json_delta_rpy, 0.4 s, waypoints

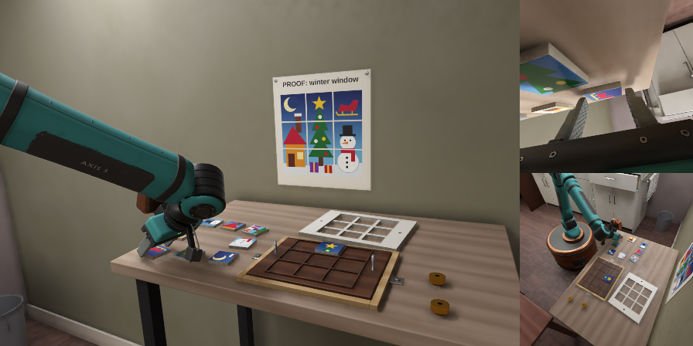R 704 -171 20, 22 73 -64, -96 29 0, 56. Camera 93 -699 326, 90 39 -20, 39 -92 -6

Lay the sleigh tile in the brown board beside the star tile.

{"arm": {"position": {"x": 0.1, "y": 0.0, "z": 0.1}, "rotation": {"roll": 0.0, "pitch": -0.4, "yaw": 0.0}, "grip": 0.37}}
